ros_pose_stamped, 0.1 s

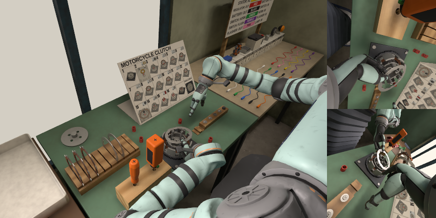R 453 -205 116, 0 0 -100, -8 100 0, 58, tips 13 -9 104, 13 87 105, 5 36 63. L 375 -29 98, 87 -48 -14, 12 -7 99, 0, tips 13 -34 104, 20 -45 105, 5 -43 106. Base. Camera 77 412 709, 52 -56 -65, -70 -72 6
right_pose: {position: {x: 0.4531, y: -0.2055, z: 0.1159}, orientation: {x: 0.041, y: -0.999, z: -0.001, w: 0.001}}
right_gripper: {position: 0.0578}
right_thumb: {thumb_x: 0.0125, thumb_y: -0.0088, thumb_z: 0.1038}
right_index: {index_x: 0.0128, index_y: 0.0869, index_z: 0.1045}
right_middle: {middle_x: 0.0048, middle_y: 0.0363, middle_z: 0.0626}
left_pose: {position: {x: 0.3747, y: -0.0295, z: 0.0981}, orientation: {x: 0.650, y: 0.383, z: 0.333, w: 0.566}}
left_gripper: {position: 0.0000}
left_thumb: {thumb_x: 0.0132, thumb_y: -0.0343, thumb_z: 0.1044}
left_index: {index_x: 0.0203, index_y: -0.0447, index_z: 0.1049}
left_middle: {middle_x: 0.0053, middle_y: -0.0430, middle_z: 0.1057}
base: {forward: 0.0000, left: 0.0000, turn_left: 0.000}

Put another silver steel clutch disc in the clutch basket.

right_pose: {position: {x: 0.4531, y: -0.2056, z: 0.1160}, orientation: {x: 0.041, y: -0.999, z: -0.001, w: 0.001}}
right_gripper: {position: 0.0580}
right_thumb: {thumb_x: 0.0133, thumb_y: -0.0093, thumb_z: 0.1032}
right_index: {index_x: 0.0128, index_y: 0.0869, index_z: 0.1049}
right_middle: {middle_x: 0.0048, middle_y: 0.0363, middle_z: 0.0625}
left_pose: {position: {x: 0.3747, y: -0.0290, z: 0.0887}, orientation: {x: 0.656, y: 0.393, z: 0.333, w: 0.551}}
left_gripper: {position: 0.0005}
left_thumb: {thumb_x: 0.0133, thumb_y: -0.0504, thumb_z: 0.0975}
left_index: {index_x: 0.0182, index_y: -0.0379, index_z: 0.1017}
left_middle: {middle_x: 0.0045, middle_y: -0.0345, middle_z: 0.1010}
